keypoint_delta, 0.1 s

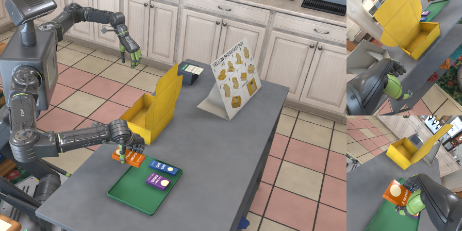R -91 1005 1129, 0 100 -1, 35 1 94, 54, tips 15 10 124, 21 79 125, 4 79 125, -13 78 122, -27 74 109. L -150 954 1769, -1 100 -1, -76 0 65, 52, tips 15 -13 124, 21 -80 126, 4 -80 125, -12 -81 121, -27 -83 110. Base. Camera 1946, 5 58 81, 100 -8 0

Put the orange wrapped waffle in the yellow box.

R478499549504500516494499487t500512499i500493499m500496499r500498500l500500500 L500500500497500503504499497t500500500i500500500m500499500r500500500 B500500500
